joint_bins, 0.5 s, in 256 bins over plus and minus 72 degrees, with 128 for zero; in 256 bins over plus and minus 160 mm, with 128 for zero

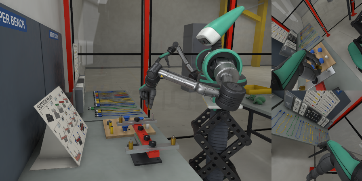R joints 18 55 38 114 63 -111 0, 376 -481 304, 0 0 -100, 100 0 0, 96, tips 15 -12 123, 21 106 124, 4 106 125, -13 107 122, -28 104 102. L joints 1 71 14 112 104 -81 -49, 393 331 172, 2 -1 -100, -38 92 -2, 8, tips 15 -34 124, 24 -58 125, 5 -57 125, -10 -42 56, -22 -42 51. Torso joints 311. Base. Camera 278 1348 463, 18 -96 -20, -98 -18 1

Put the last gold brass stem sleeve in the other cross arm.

128 128 128 128 128 128 128 255 128 128 128 128 128 128 128 128 128 128 128 128 128 128 128 117 121 140 133 124 125 128 0 128 128 128 128 128 128 128 128 128 128 128 128 128 128 128 128 128 128 128
